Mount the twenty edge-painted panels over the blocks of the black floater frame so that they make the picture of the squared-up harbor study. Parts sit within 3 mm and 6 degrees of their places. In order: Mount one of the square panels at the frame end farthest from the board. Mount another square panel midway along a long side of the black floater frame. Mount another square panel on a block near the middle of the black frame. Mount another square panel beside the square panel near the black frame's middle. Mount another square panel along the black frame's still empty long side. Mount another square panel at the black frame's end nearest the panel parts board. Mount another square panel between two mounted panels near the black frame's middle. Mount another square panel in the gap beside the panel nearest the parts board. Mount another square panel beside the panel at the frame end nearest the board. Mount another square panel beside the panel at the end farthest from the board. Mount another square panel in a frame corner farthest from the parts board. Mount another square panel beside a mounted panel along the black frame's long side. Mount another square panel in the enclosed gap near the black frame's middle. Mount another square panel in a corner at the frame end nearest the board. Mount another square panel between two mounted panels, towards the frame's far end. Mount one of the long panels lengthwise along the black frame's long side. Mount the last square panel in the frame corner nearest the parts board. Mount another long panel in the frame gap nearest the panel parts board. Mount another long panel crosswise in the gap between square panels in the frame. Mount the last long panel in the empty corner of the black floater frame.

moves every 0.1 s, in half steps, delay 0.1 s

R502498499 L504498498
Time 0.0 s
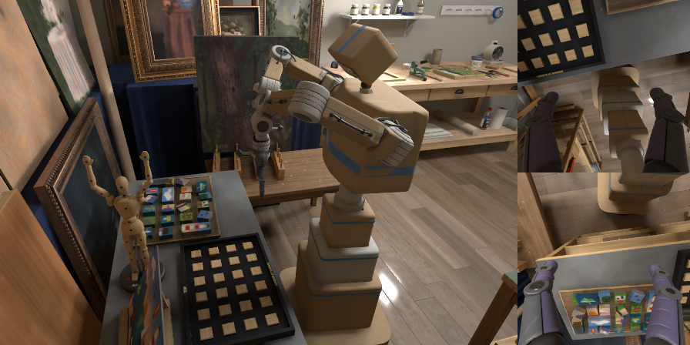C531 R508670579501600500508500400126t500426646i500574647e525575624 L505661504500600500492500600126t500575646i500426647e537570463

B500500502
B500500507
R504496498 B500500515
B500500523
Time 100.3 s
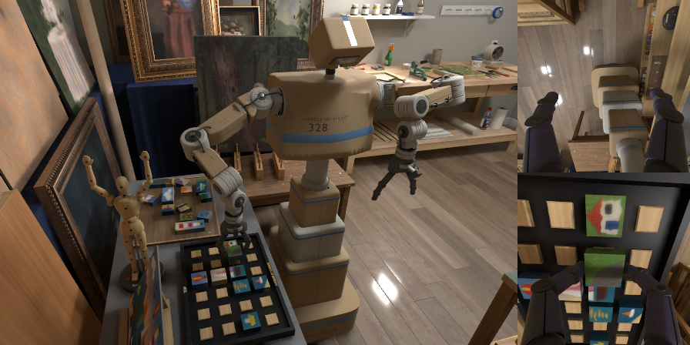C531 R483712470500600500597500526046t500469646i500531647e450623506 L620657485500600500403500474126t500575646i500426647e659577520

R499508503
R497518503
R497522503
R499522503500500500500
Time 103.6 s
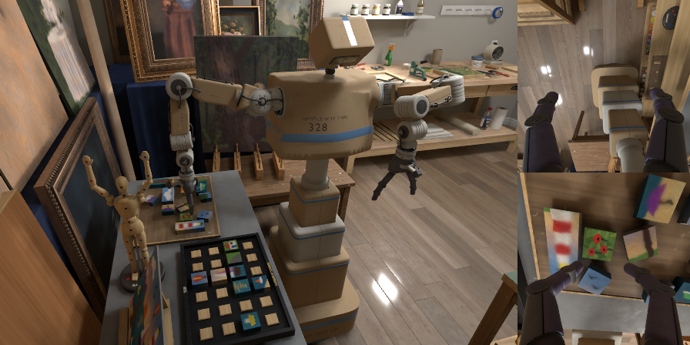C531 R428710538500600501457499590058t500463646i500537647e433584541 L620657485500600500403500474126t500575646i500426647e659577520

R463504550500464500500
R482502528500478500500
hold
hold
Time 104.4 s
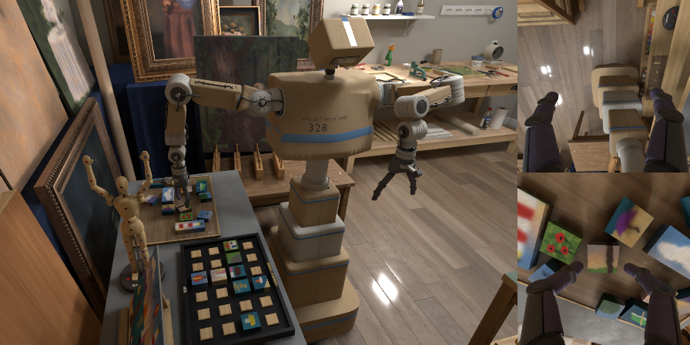C531 R422714546500600500437500578058t500463646i500537647e432589540 L620657485500600500403500474126t500575646i500426647e659578520

R503530501
R503520501
R502510504
R501502502
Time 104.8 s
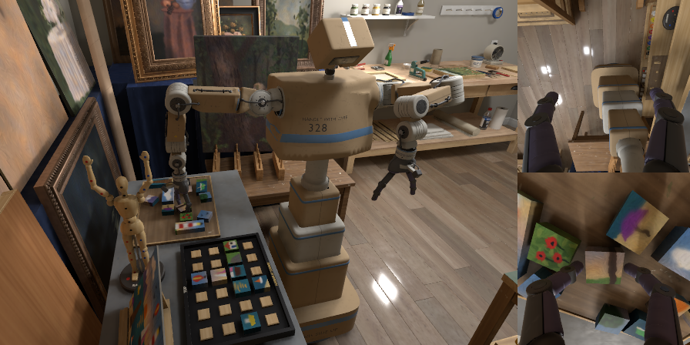C531 R422720546500600500437500578058t500463646i500537647e431594538 L620657485500600500403500474126t500575646i500426647e659578520

hold
hold
R501498502t500505500i500495500
hold
Rt500505500i500495500
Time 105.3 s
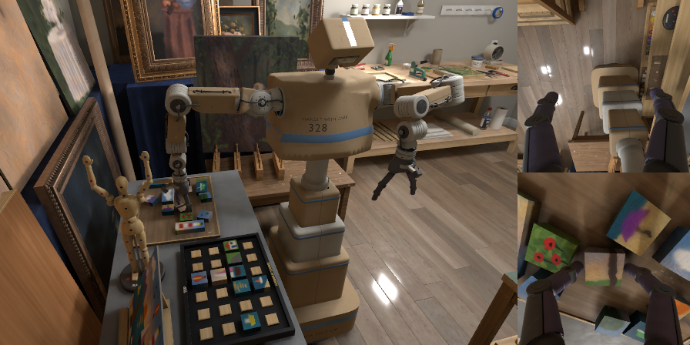C531 R421720546500600500437500578053t500465646i500535647e431595538 L620657485500600500403500474126t500575646i500426647e659578520

Rt500506500i500494500
Rt500501499i500498499
Rt500504499i500493499
Rt500507498i500488497
Rt500510498i500486497
R501492502
R503482501t500510498i500486497
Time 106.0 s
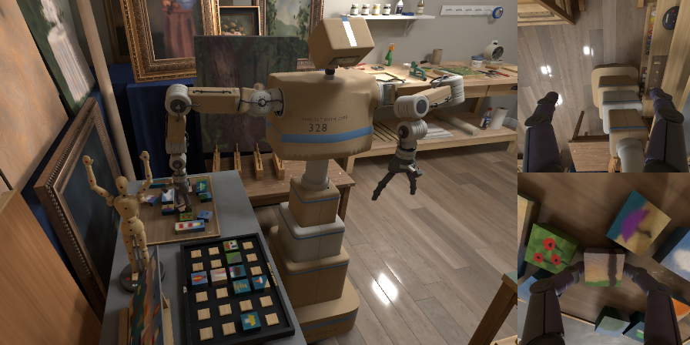C531 R421720546500600500437500578046t500469646i500531647e431594538 L620657485500600500403500474126t500575646i500426647e659578520

R501470502
R502462504
R507458492500504500500
R521456473500506500500
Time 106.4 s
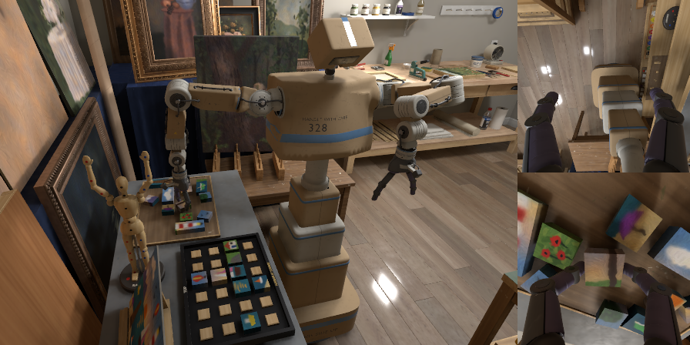C531 R422714546500600500438500578046t500469646i500531647e432587541 L620657485500600500403500474126t500575646i500426647e659578520

R535462447500510500500
R549476423500514500500
R559488407500518500500
R565494400499520498500
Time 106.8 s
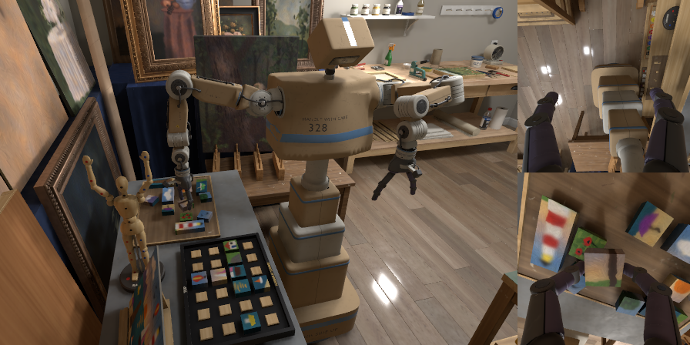C531 R430708532500600500445500583046t500469646i500531647e433582541 L620657485500600500403500474126t500575646i500426647e659578520

R566496400499520498500e494536483
R568496399500518500500
R567500397500518500500
R566508398500520500500
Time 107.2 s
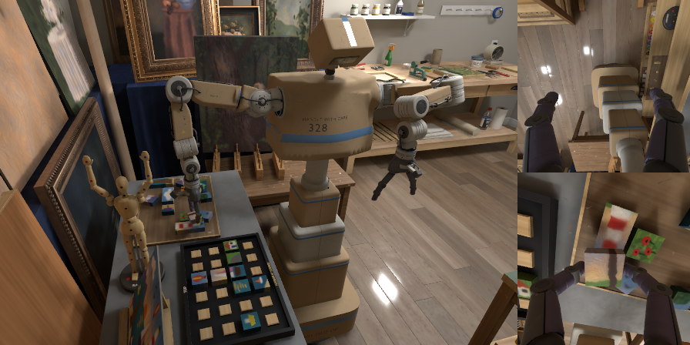C531 R444708510500600500457500590046t500469646i500531647e432591535 L620657485500600500403500474126t500575646i500426647e659578520

R566512398500520500500
R562514404500518500500
R558512414498516501500
R543506439499512503500
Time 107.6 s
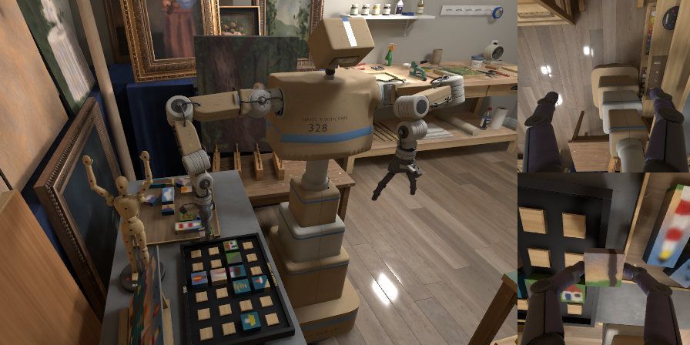C531 R457711488501600500470500595046t500469646i500531647e436608524 L620657485500600500403500474126t500575646i500426647e659577520

R528502461501508502500
R512500483500504500500
R504498498
hold
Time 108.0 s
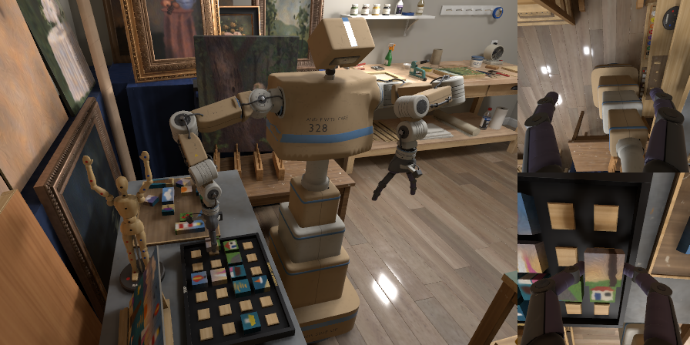C531 R462712481500600500475500597046t500469646i500531647e438613520 L620657485500600500403500474126t500575646i500426647e659577520

R502496504
R502502504
R502514505
R502522505
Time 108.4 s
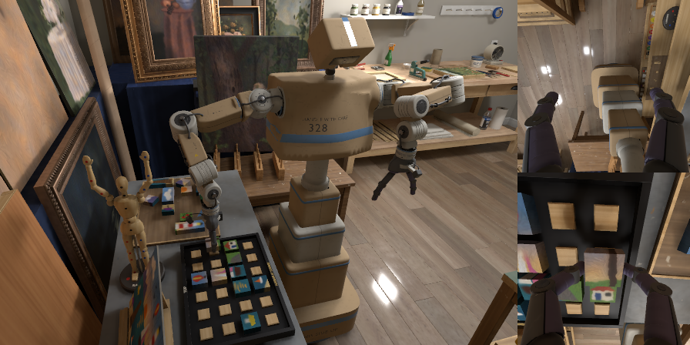C531 R462713481500600500475500597046t500469646i500531647e438614519 L620657485500600500403500474126t500575646i500426647e659577520

R502522504
R502516504
R502510504498498501500
R501504502
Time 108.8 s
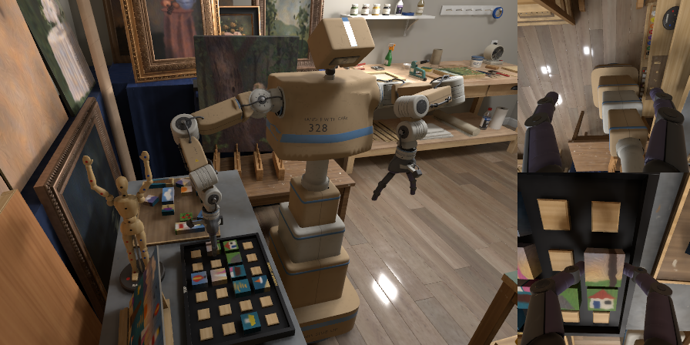C531 R463718482500600500475500597046t500469646i500531647e439616519 L620657485500600500403500474126t500575646i500426647e659577520

hold
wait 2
Rt500505499i500493499
R503496501t500501500i500499500
R503488501t500498500i500502500
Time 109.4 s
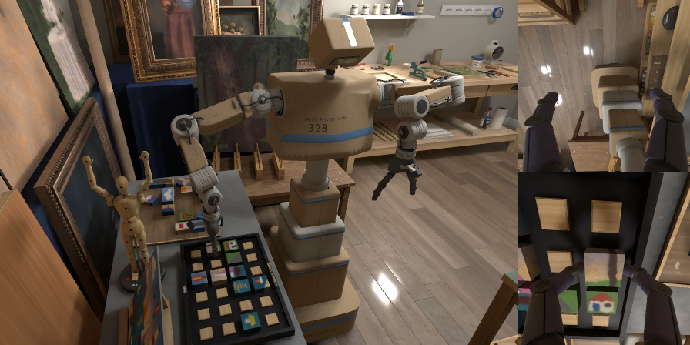C531 R463718481500600500474500597047t500468646i500532647e439616519 L620657485500600500403500474126t500575646i500426647e659577520

R501480502t500497500i500503500
R501474502
R500470504
R484464518501504502500t500499500
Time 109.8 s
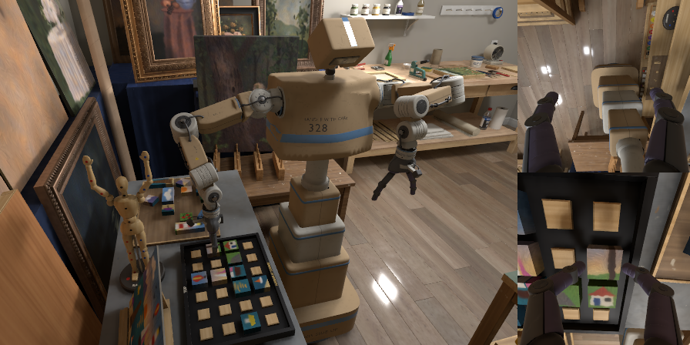C531 R463714482500600500474500597052t500466646i500534647e438614520 L620657485500600500403500474126t500575646i500426647e659577520

R466462537500508504500
R448470559499512507500
R432484573498514510500
R421492582499516512500
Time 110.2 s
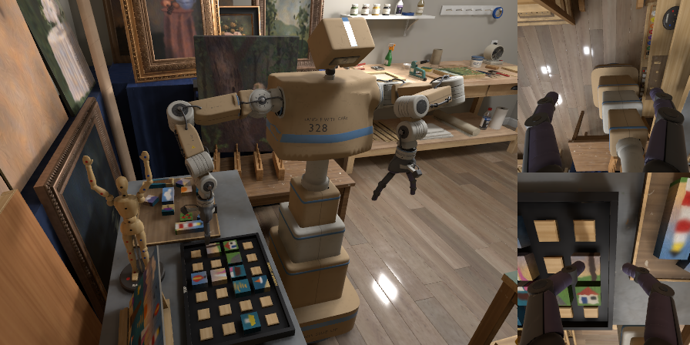C531 R452709492495600499482500598053t500465646i500534647e434602528 L620657485500600500403500474126t500575646i500426647e659577520

R418494586499516512500
R417496588499516512500e494446540
R418496586499518512500
R420496585499518512500
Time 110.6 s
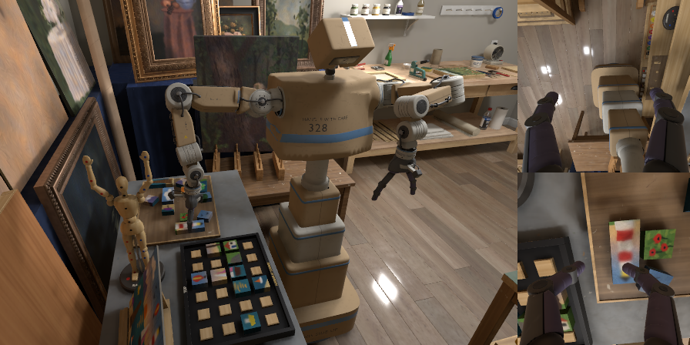C531 R433708510486599499495500600053t500465646i500535647e432590536 L620657485500600500403500474126t500575646i500426647e659578520

R418496586500516511500
R418498586500516511500
R418498586499518513500
R414496587499518513500
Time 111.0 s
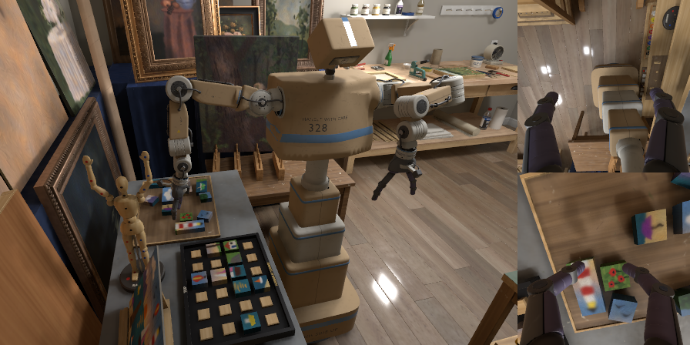C531 R415708528478597502507500600053t500465646i500535647e433585539 L620657485500600500403500474126t500575646i500426647e659578520

R418496586501516513500
R418500586503516512500
R419504583501516513500
R418508586501516513500
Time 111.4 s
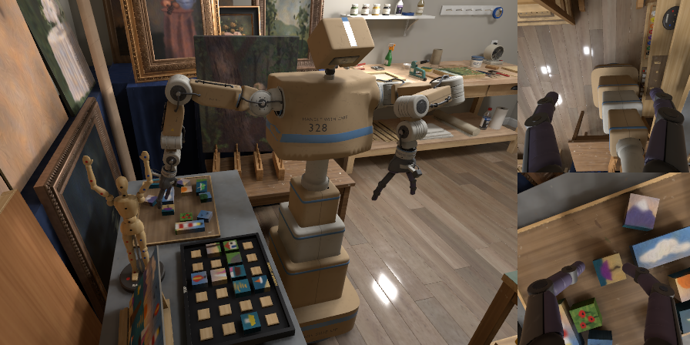C531 R397709546470595506520500598053t500465646i500535647e432587539 L620657485500600500403500474126t500575646i500426647e659578520

R425510578502516510500
R439508563502514510500
R457506546501510508500
R478502525
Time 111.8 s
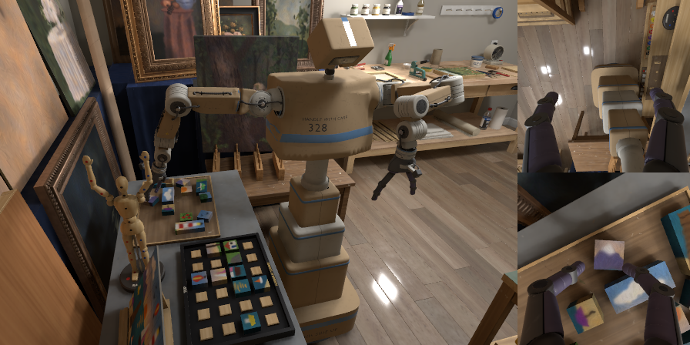C531 R383711559465593511529500596053t500465646i500535647e431597537 L620657485500600500403500474126t500575646i500426647e659578520

hold
R502496504
hold
R501500502t500498500i500502500
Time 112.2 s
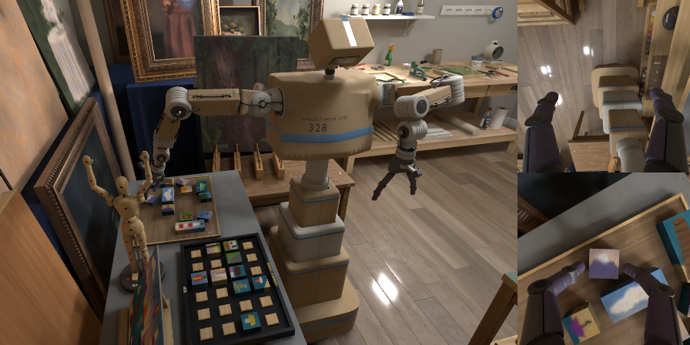C531 R382711560464593511529500596053t500465646i500535647e431597537 L620657485500600500403500474126t500575646i500426647e659578520

R497512503
R496526506500498500500
R498534505
R501532502
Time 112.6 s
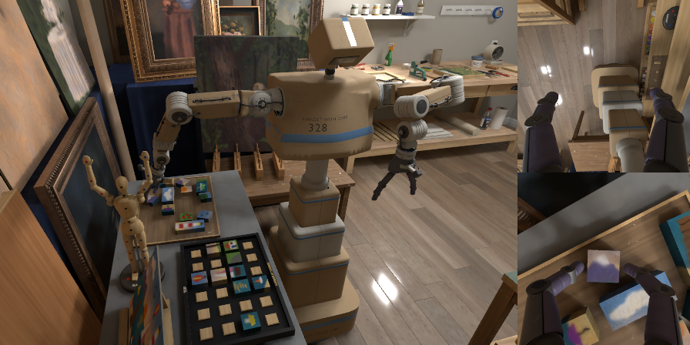C531 R381717561464593511529500596056t500463646i500536647e432604536 L620657485500600500403500474126t500575646i500426647e659578520

R503522501
R502510504
R502502504
hold
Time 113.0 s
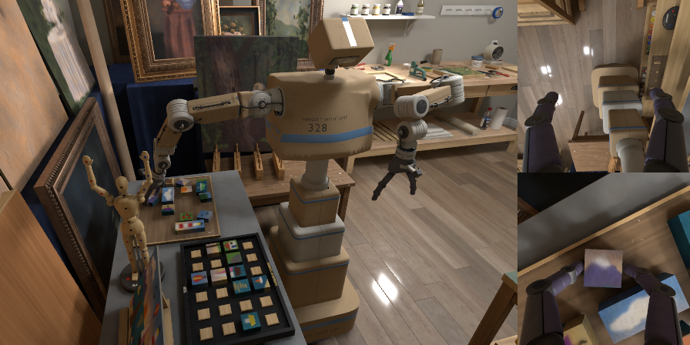C531 R381720561464593511529500596057t500463646i500536647e432608535 L620657485500600500403500474126t500575646i500426647e659578520

hold
Rt500505500i500495500
hold
Rt500505500i500495500
Rt500505500i500495500
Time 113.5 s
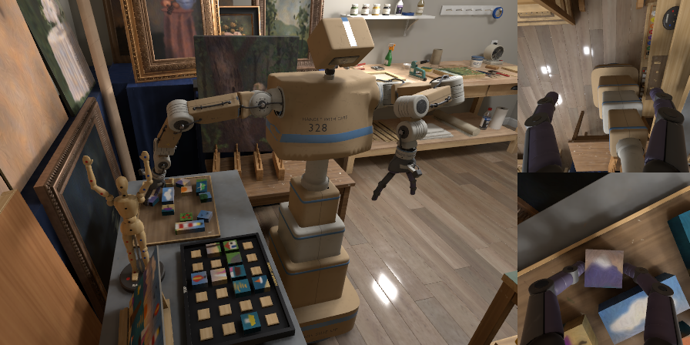C531 R381720561464593511529500596048t500468646i500532647e432608535 L620657485500600500403500474126t500575646i500426647e659578520

Rt500502499i500496499
Rt500505499i500491498
Rt500508498i500486497
Rt500509498
R501496502t500510498i500486497
R501488502
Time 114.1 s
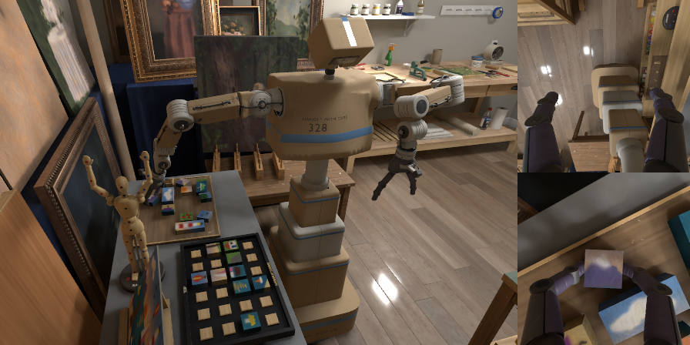C531 R381720561464593511529500596046t500468646i500531647e432608535 L620657485500600500403500474126t500575646i500426647e659578520

R503476501
R503466503
R504458500
R522456486500498500500e501446502 Le495500498
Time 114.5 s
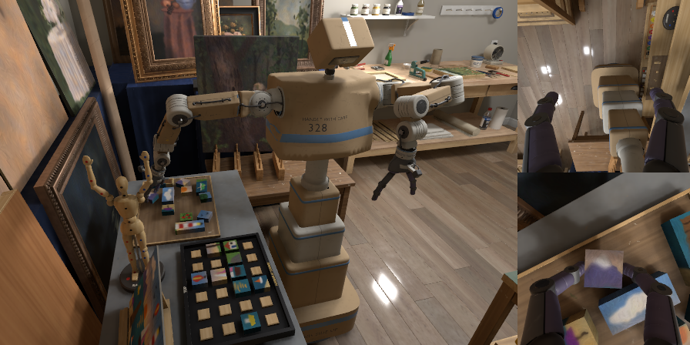C531 R382714561464593511529500596046t500469646i500531647e432601536 L620657485500600500403500474126t500575646i500426647e659578520

R544458467500494500500
R570470446500490500500
R589484429500488500500
R595492419500488500500
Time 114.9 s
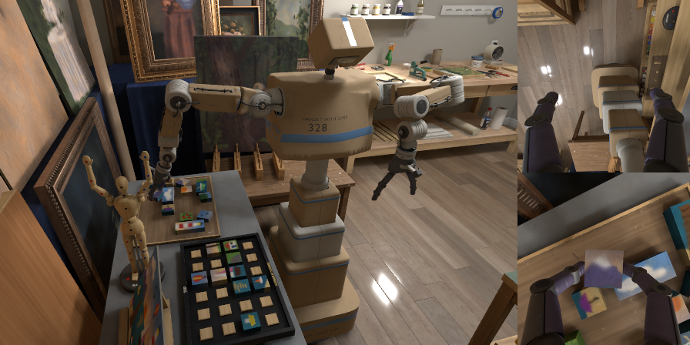C531 R395708550463592509523500597046t500469646i500531647e433588537 L620657485500600500403500474126t500575646i500426647e659578520

R596496417499488498500
R596498412499486498500
R592500412500486500500
R591500410500488500500
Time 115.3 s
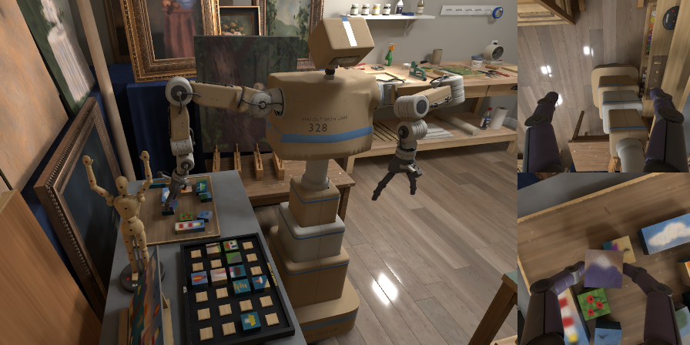C531 R415708531463593505513500599046t500469646i500531647e433587535 L620657485500600500403500474126t500575646i500426647e659578520

R588498408500488500500
R584498405500486500500
R580498405500486500500
R579498403500486500500
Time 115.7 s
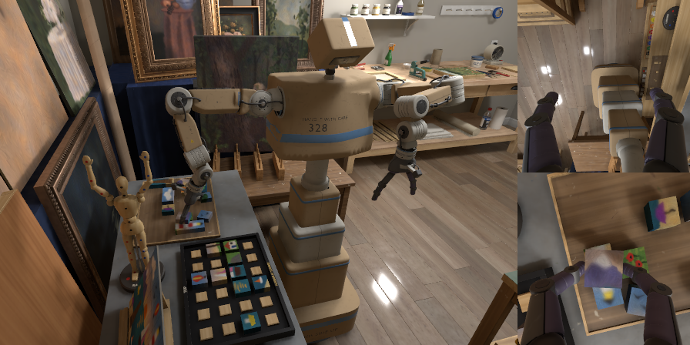C531 R433708510463593501503500600046t500469646i500531647e433599530 L620657485500600500403500474126t500575646i500426647e659577520

R578496401501488502500
R567496410501488502500e533582441
R558498421501488502500e539558436
R555498422501490502500e545528425
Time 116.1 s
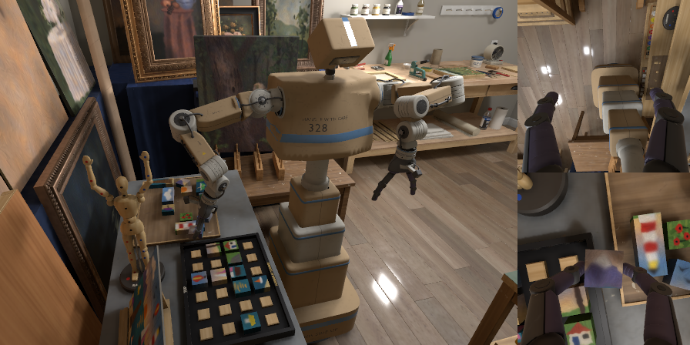C531 R448708490463593498494500600046t500469646i500531647e439615518 L620657485500600500403500474126t500575646i500426647e659577520

R560498409500488500500e558516414
R563496392498486501500e568502408
R562496390498486501500e576494411
R561496389498486501500e584484414
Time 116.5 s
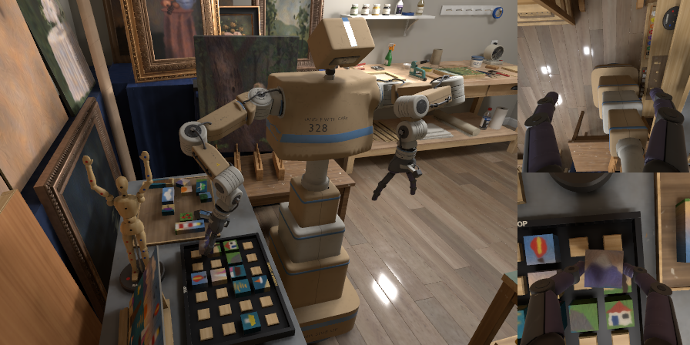C531 R461709468463593495485499599046t500469646i500531647e453616500 L620657485500600500403500474126t500575646i500426647e659577520

R558502390498488501500e592482421
R549504399498488501500e591490434
R539504416498490501500
R526502446497492499500
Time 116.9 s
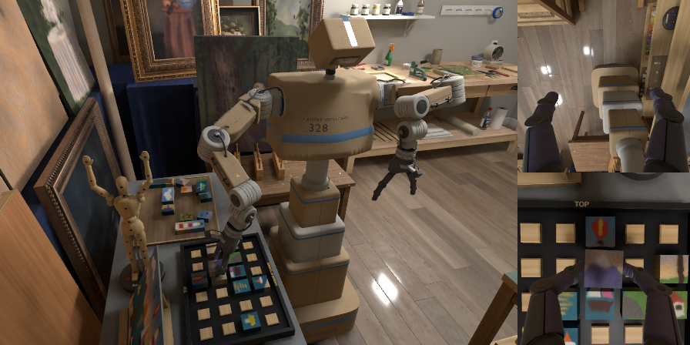C531 R471710447463593492477499597046t500469646i500531647e471614486 L620657485500600500403500474126t500575646i500426647e659577520

R513500476
hold
hold
hold
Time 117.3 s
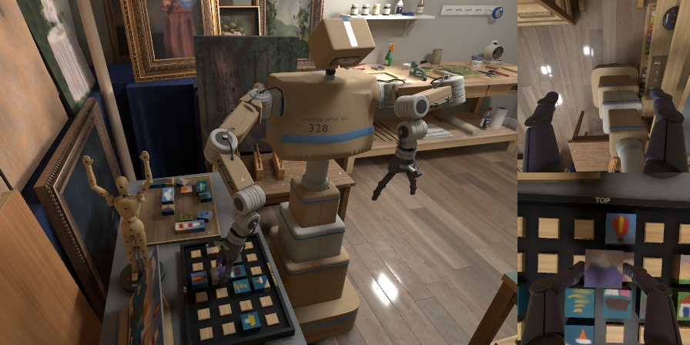C531 R473711443464593490475500597046t500469646i500531647e473615485 L620657485500600500403500474126t500575646i500426647e659577520

hold
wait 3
B501500500
B505500500
B513500500
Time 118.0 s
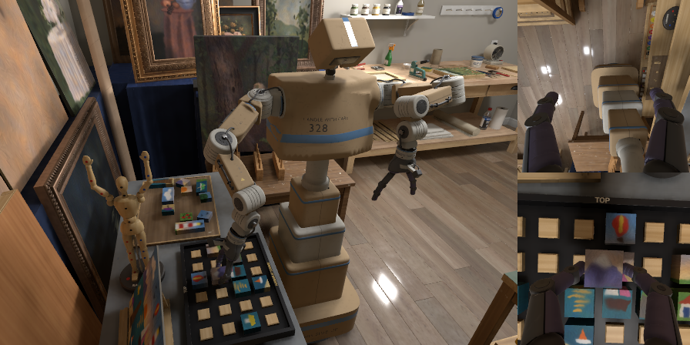C531 R473711443464593490475500597046t500469646i500531647e473615485 L620657485500600500403500474126t500575646i500426647e659577519

B521500500
B528500500
B532500501
B537500501
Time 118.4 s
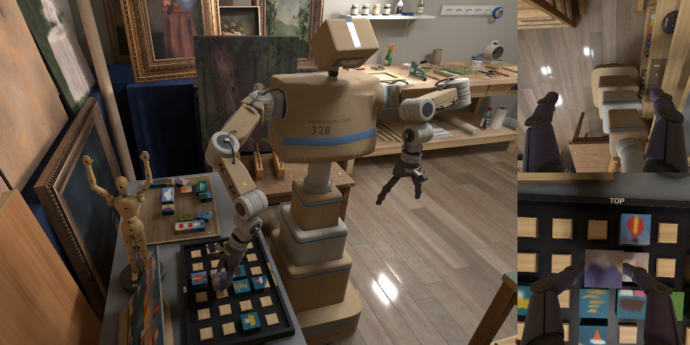C531 R476711434464593490475500597046t500469646i500531647e477615474 L623657475500600500403500474126t500575646i500426647e662578508

B539500500
B541500500
B541500501
B538500501
